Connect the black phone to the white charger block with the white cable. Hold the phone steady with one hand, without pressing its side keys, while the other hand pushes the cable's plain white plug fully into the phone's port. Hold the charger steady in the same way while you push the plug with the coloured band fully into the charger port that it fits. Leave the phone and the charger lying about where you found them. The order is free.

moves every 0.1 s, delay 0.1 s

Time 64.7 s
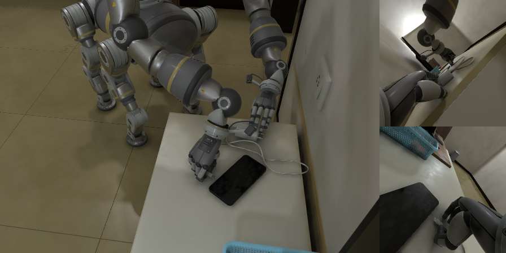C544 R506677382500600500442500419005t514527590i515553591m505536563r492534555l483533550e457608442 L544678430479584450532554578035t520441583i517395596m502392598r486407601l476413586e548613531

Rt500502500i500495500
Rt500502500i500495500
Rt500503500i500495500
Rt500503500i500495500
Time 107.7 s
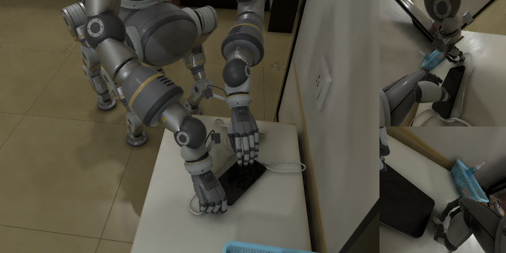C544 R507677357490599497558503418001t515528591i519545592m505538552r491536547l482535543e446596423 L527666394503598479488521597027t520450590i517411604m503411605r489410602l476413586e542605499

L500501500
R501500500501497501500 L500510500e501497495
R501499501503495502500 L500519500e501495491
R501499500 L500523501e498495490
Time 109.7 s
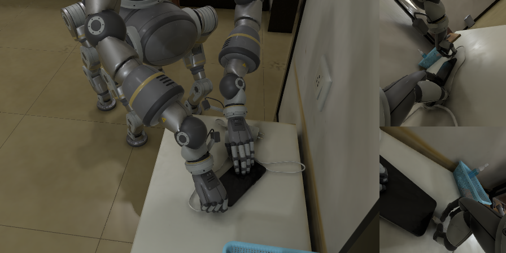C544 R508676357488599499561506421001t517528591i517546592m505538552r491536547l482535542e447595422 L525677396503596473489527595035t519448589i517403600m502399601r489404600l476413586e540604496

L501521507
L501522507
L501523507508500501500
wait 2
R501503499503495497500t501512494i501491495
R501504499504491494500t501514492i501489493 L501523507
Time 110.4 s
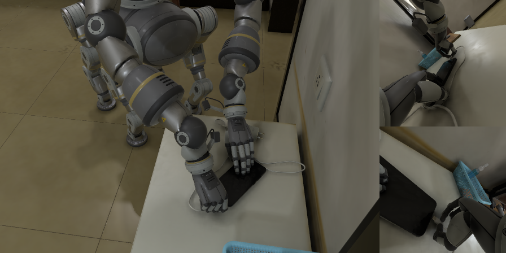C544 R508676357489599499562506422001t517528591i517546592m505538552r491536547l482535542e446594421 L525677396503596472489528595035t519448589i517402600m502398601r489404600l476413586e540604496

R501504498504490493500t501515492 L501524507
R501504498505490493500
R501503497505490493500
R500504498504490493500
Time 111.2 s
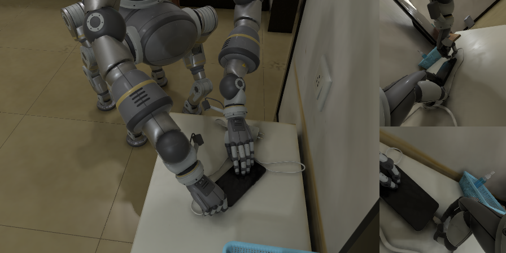C544 R509676357504600507578501438001t516528591i516546592m505538552r491536547l482535542e447592419 L525677396503596472489528595036t519448589i517402600m502398601r489403600l476413586e540604496

hold
hold
R500504499
R500505499
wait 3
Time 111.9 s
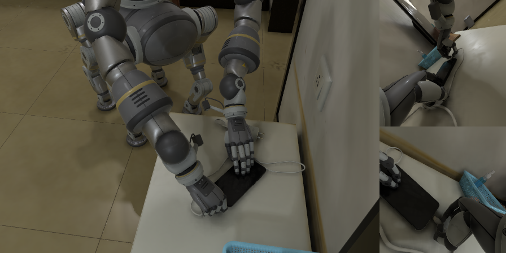C544 R508677357504600507578501437001t516528591i516546592m505538552r491536547l482535542e448592419 L525677396503596472489528595036t519448589i517402600m502398601r489403600l476413586e540604496

R501503499504497501500
R502502499507495502500
R503502500506496502500
hold
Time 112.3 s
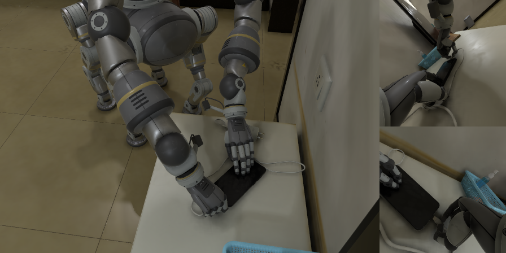C544 R509677357502599512581506441001t516528591i516546592m505538552r491536547l482535542e452591418 L525677396503596472489528595036t519448589i517402600m502398601r489403600l476413586e540604496

hold
hold
Lt500501502
R501504499
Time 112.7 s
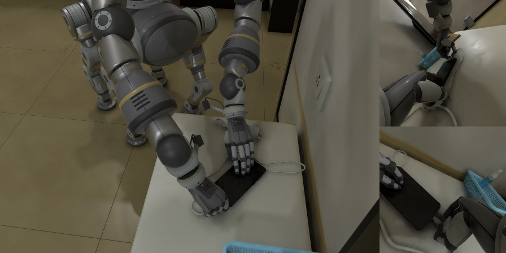C544 R509677358502599513581507442001t516528591i516546592m505538552r491536547l482535542e453590418 L525677396503596472489528595036t519448589i517402600m502398601r489403600l476413586e540604496

hold
L501524508
hold
Rt500514491
L501524507
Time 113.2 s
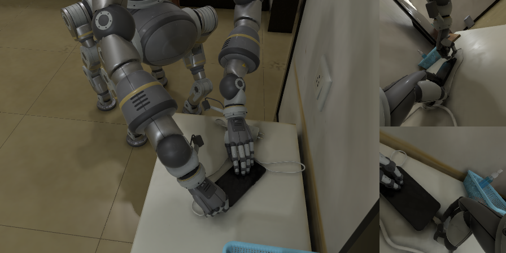C544 R509677358502599514581507442001t516528591i516546592m505538552r491536547l482535542e453590418 L525678396503596472489528595036t519448590i517402600m502397600r489403600l476413586e540604496

L501525507
R501504499 Lt501501502
hold
hold
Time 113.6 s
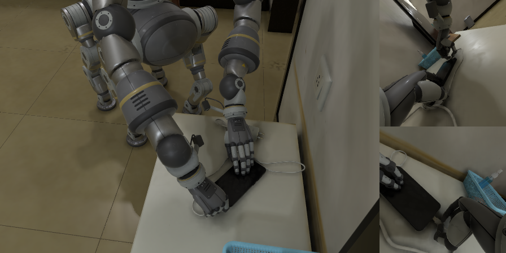C544 R509677358502599514581507442001t516528591i516546592m505538552r491536547l482535542e453590418 L525678396503596472489528595036t519448591i517402600m502398600r489403600l476413586e539604496

R501503500
R502503500
Lm501513505
R501504500 Lt500502502
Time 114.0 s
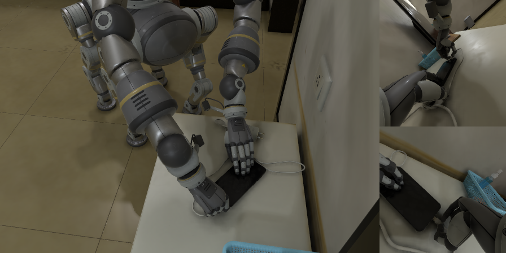C544 R509677358502599513581507442001t515528591i515546592m505538552r491536547l482535542e453590418 L525678396503596472489528595036t519448591i517402600m502398600r489403600l476413586e539604496

R501504500
R502504500
R502504501
R502504501
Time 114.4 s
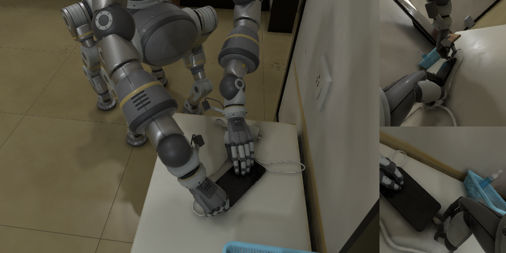C544 R509677358502599513581507442001t515528591i515546592m505538552r491536547l482535542e453590418 L525678396503596472489528595036t519448592i517402600m502397600r489403600l476413586e539604496

R502504501
hold
hold
R502504500501501500500
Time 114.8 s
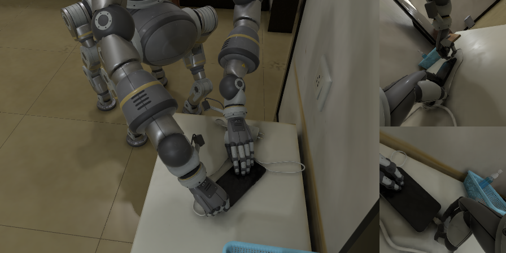C544 R509676358502599513581507442001t515528591i515546592m505538552r491536547l482535542e453591418 L525678396503596472489528595036t519448592i517402600m502397600r489403600l476413586e539604496

R501504499501502500500
R501503499500503500500
R501503499500503500500
R501504500500503500500
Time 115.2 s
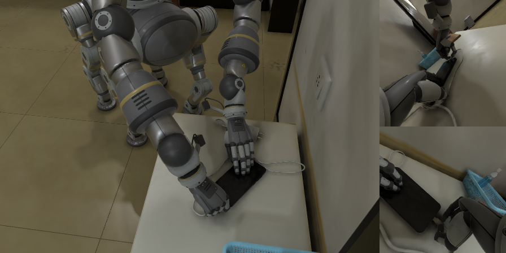C544 R509676358502599513579506439001t515528591i515546592m505538552r491536547l482535542e452591418 L525678396503596472489528595036t519448592i517401600m502397600r489403600l476413586e539604496

hold
R502504500501502500500
R502504501
R503504502
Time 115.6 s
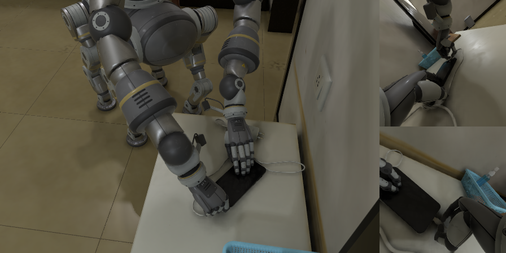C544 R509677358503599514577506437001t515528591i515546592m505538552r491536547l482535542e451591418 L525678395503596472489528595036t519448592i517401600m502397600r489403600l476413586e539604496

R503504502500501501500
R503505503500502501500
hold
hold
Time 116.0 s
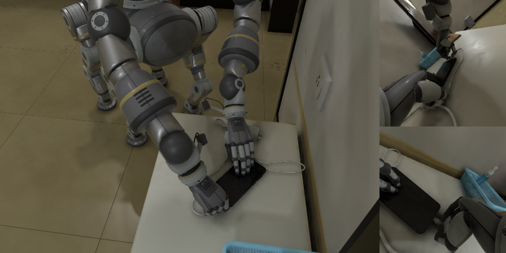C544 R509677358503599513576506435001t514529591i515546592m505538552r491536547l482535542e450591418 L525678396503596472489528595036t519448592i517402600m502397600r489403600l476413586e539604496

R503505502501500500500
hold
hold
R502504501500500499500
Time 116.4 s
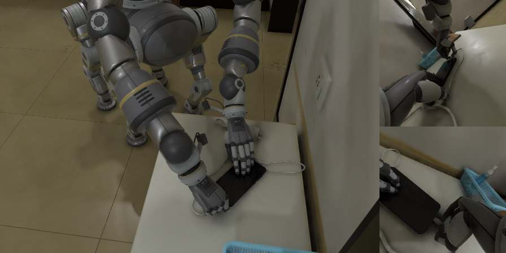C544 R509677358503599513575506435001t514529591i515546592m505538552r491536547l482535542e450591418 L525678396503596472489528595036t519448592i517402600m502397600r489403600l476413586e539604496

R501504500499500498500
R501504499498500497500
R501503499497500497500
R501503499497501497500
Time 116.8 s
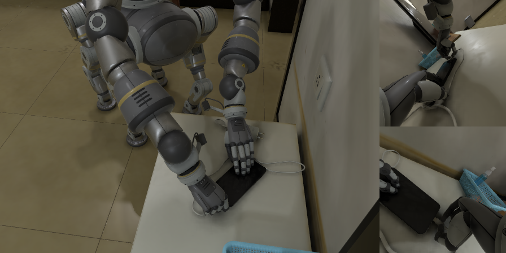C544 R510677358506599510575502434001t514528591i515546592m505538552r491536547l482535542e448592419 L526678396503596472489528595036t519448592i517402600m502397600r489403600l476413586e539604496

R501504499498501498500
R501504499499501499500
R501504500
R502504501
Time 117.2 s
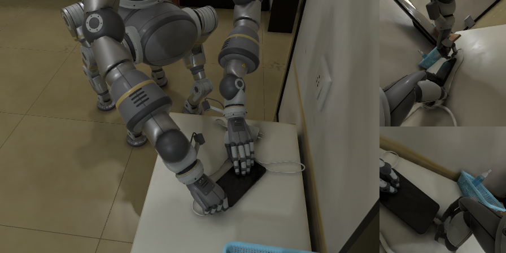C544 R510677358509599507575498433001t514528591i515546592m505538552r491536547l482535542e446593420 L525678395503596472489528595036t519448592i517401600m502397600r489403600l476413586e539604496

R502504502501501500500
R503504502
R503505502
hold
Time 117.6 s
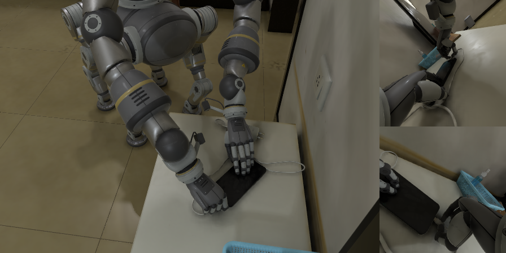C544 R510677358509599507574498433001t514529590i515546592m505538552r491536547l482535542e446593420 L526678396503596472489528595036t519448592i517402600m502397600r489403600l476413586e539604496

hold
R504504503t502516490i503486491
R504504504t503518488i504484489
R504505504
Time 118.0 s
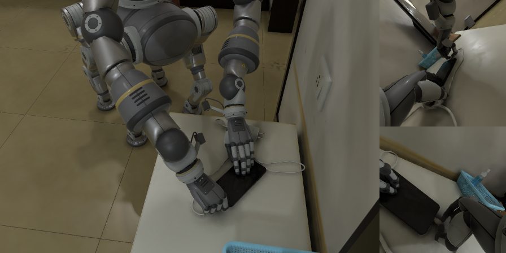C544 R510676358509599507574498432001t514529590i515546592m505538552r491536547l482535542e445593420 L526678396503596472489528595036t519448592i517402600m502397600r489403600l476413586e539604496

R505505505i504483489
hold
R506505505 Lt500502502
hold
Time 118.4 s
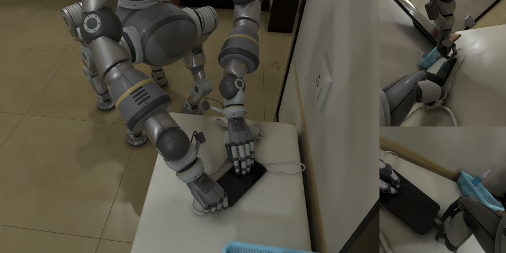C544 R510676359509599507574498432001t514529591i515547593m505538552r491536547l482535542e445593420 L526678396503596472488528595035t519447592i517402600m502397600r489403600l476413586e539604496

hold
hold
hold
R505506505501500500500t504521485i504481485
R506506506501501500500t505524482i506478482
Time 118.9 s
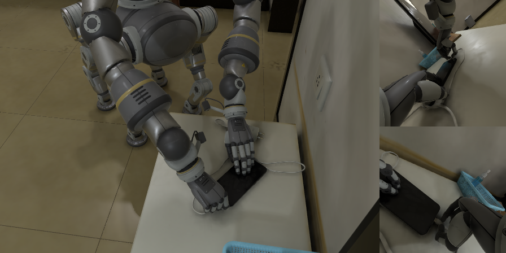C544 R510676359509599507573498432001t514529591i515547593m505538552r491536547l482535542e445593420 L526678396503596472488529595035t520447592i516402600m502397601r488403600l476413586e539604496

R506506507t505524481i506477481
R507506508
R507506508501500500500
R508506508
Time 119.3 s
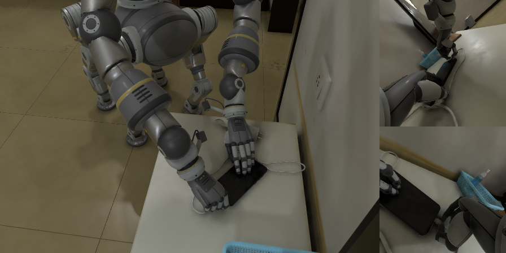C544 R510676360510599507572498431000t513530591i515547593m505538552r491536547l482535542e444594421 L526678396504596471488529595034t520447592i516402600m501398601r488403600l476413586e539605497

R508506508t505523482i506477479
hold
hold
Lt500502502
hold
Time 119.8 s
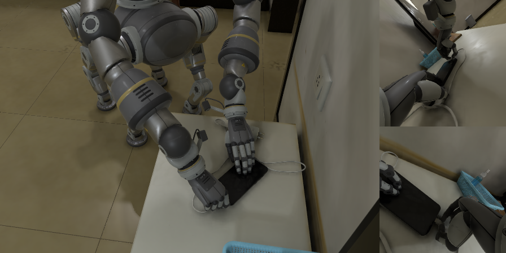C544 R511676360510599507572498431000t513530591i515547593m505538552r491536547l482535542e444594421 L526678396504596471488529595034t521447592i515403600m501398601r488404600l476413586e539605497

hold
R507506506
hold
R507506506501500500500
R507506507501501500500
R507506508
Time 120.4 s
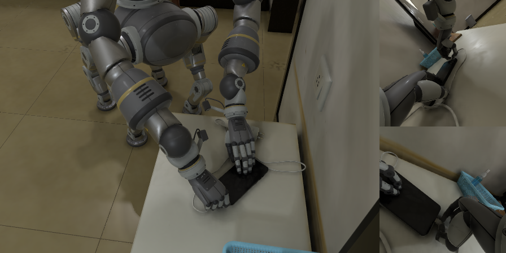C544 R511676361510599506571498430000t513530591i515547593m505538552r491536547l482535542e444594421 L526678396504596471488529595034t521447592i515403600m501398601r487404600l476413586e539605497

R507506508501501500500e500501501
R508506508
R507506507
R507506508501500500500
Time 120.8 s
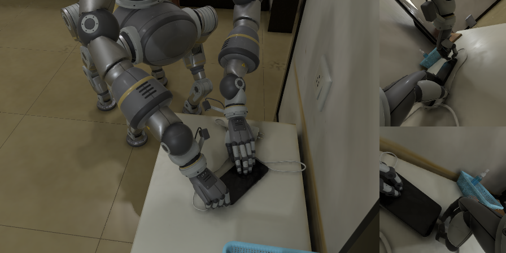C544 R511676361510599506570497429000t513530591i515547593m505538552r491536547l482535542e443594421 L526678396504596471488529595034t521447592i515403601m501398601r487404600l476413586e539605497

L497525506
hold
hold
hold
R505505504
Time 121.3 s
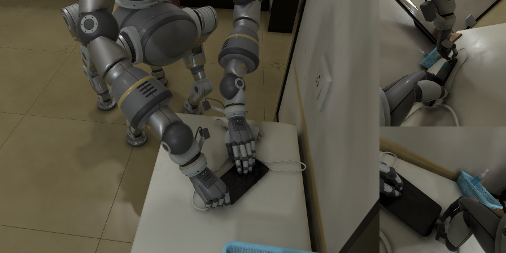C544 R511676362510599506570497429000t513530591i515547593m505538552r491536547l482535542e443594421 L526678396504596471487529595033t521447592i515403601m501398601r487404600l476413586e539605497

R503504501500500500500
R501504499
R500504498
R499504497
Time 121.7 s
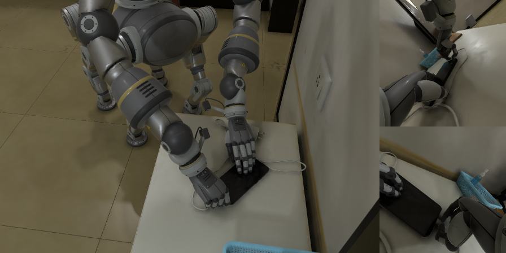C544 R511676361510599506570497429000t514529591i515547593m505538552r491536547l482535542e443594421 L526678396504596471487529595034t521447592i515403600m501398601r487404600l476413586e539605497

R498503497500500501500
hold
hold
hold
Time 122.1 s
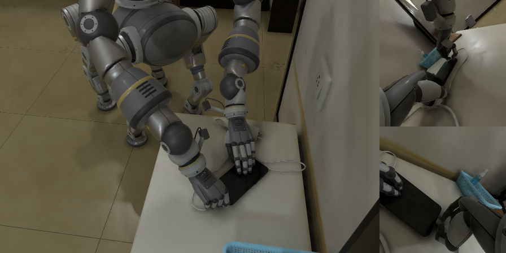C544 R511676361510599505570497429000t514529591i515547593m505538552r491536547l482535542e443594421 L526678396504596472488529595034t520447592i515402600m501397601r488403600l476413586e539604496

R500504498
hold
hold
hold
Rt503519488i504481486 L501507499e510489486
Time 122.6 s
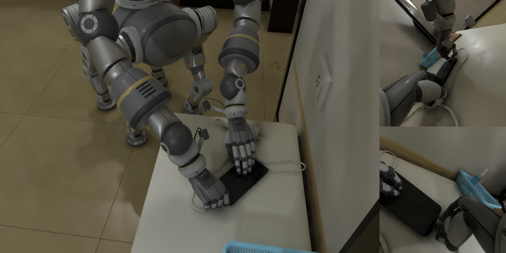C544 R511676361510599505570497428000t514529591i516547593m505538552r491536547l482535542e443594421 L526678396504596472488528595034t520446592i516402600m501397601r488403600l476413586e539604496

Rt501507496i501493496 L503489493
Rt500499500i500501500 L503471496m501511504
L501459507m500505501
Rt500499500 L500466527
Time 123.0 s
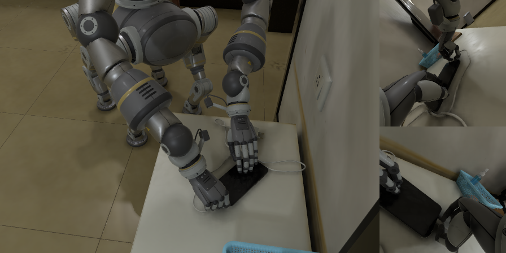C544 R511677360510599506570497429001t514528591i515547592m505538552r491536547l482535542e442594421 L527669395503597478488522597026t520449594i517410604m503409605r489409602l476413586e551601497

R499501501t500499500i500502500 L499481545e531506540
R499493501t500497500i499504500 L500489554e527506546
R500485501t500494500i499509500m500499503r500500501l500500501 L501489554e523505547
R502481504499500501500t500492500i499509499m500500505r500497503l500499504 L500489554e519503547
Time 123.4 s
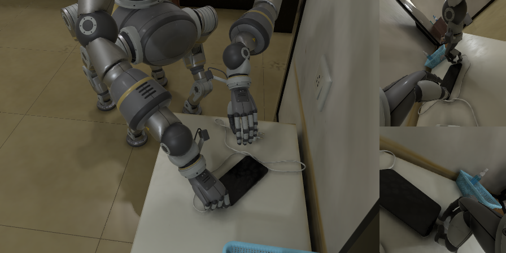C544 R511673360510599505570497429006t514525591i515551592m505537553r491536547l482535543e440593421 L527659416502598479488521597026t520449594i517410604m503410605r489410602l476414586e562604515

R504484507498500503500t500491501i499510499m500500505r500498505l500499503 L500491553e516500546
R507489507496500505500t500490501i499509499m500500505r500499503l501499505 L500491549e514498542
R508494508494500507500t498490501i499510500m500500504r500500502 L499492544e511496538
R508499510493500508500t499490502i499510501m500499504r500500502l501499503 L500494535e508496530
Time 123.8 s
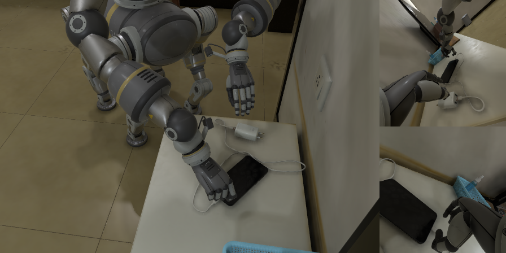C544 R513668363504600501570498429022t514515591i514562591m505537559r491534552l482533547e437594422 L528655435502598479488521597026t520449594i517411604m503410605r489410602l476413586e569603533

R509497509493500508500t499489506i499511506l500499502 L500495525e506496522
R509499510493500508500t500489510i499510509r500500502l500500501 L500498514
R510499510493500508500t500489511i499511512m500500501r500500502l500500501
R509499510493500507500t501490507i500509508
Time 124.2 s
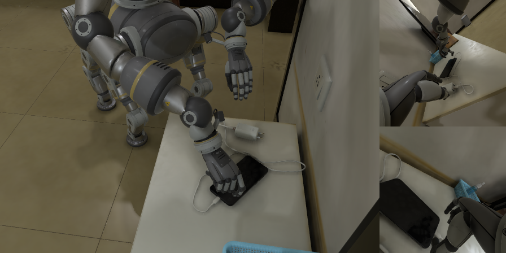C544 R516667366492599490570499429042t512502600i512576599m505536562r492533554l482533549e440597425 L528653444502598479488521597026t520449594i517411604m503410605r489410602l476413586e570602539

R509498510493500507500t501490502i501509503
R509498510493500508500t500493499i501507499
R510498510493500508500
R510499510493500508500
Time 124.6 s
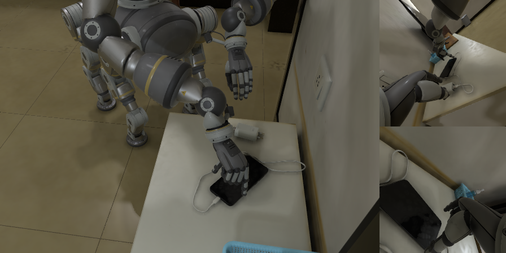C544 R520665370481596480570499429059t513491604i513588604m505536562r492533555l482533550e444600428 L528653444502598479488521597026t520449594i517411604m503410605r489410602l476413586e570602539

R509499510493500508500
R510498510493500507500
R509498510494500507500
R509499509494500507500
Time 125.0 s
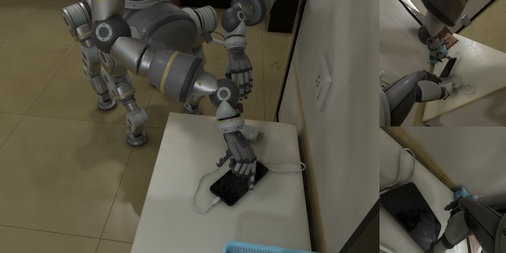C544 R524664374471591471570499429061t513490603i513589604m505536562r492533555l482533550e450601430 L528653444502598480488521597026t520449594i517411604m503410605r489410602l476413586e570602539

R507499507494500507500
R505500505
hold
hold
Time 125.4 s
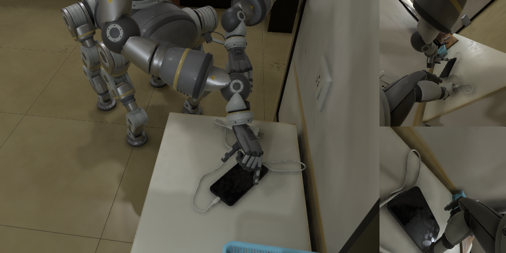C544 R526664376465587465570500429061t513490603i513589604m505536562r492533555l482533550e453602432 L528653444502598480488521597026t520449594i517411604m503410605r489410602l476413586e570602539

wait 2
R499500501
R499499501
R499498501
Re499498497
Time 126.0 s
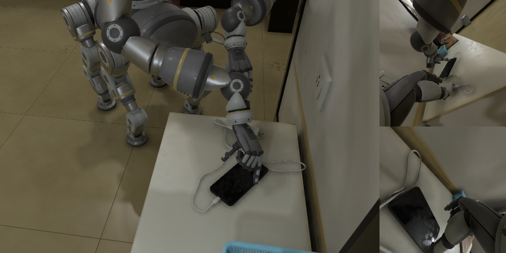C544 R526663376465587465570500429061t513490603i513589604m505536562r492533555l482533550e453602432 L528653444502598480488521597026t520449594i517411604m503410605r489410602l476413586e570602539

hold
hold
R500502500
R500509500
